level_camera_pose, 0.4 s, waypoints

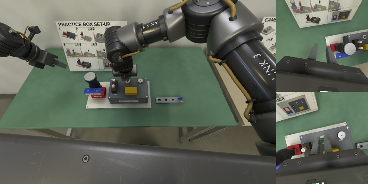R -59 486 401, -1 91 41, 100 0 1, 14. L -365 393 394, 17 89 42, 93 0 -38, 27. Head 5 58. Camera 622, 0 85 53, 100 0 0
R485622350499591541600500501014 L409598348517589542593500462027 E500500

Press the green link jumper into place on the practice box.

R485624350499591541600500502000 E498500
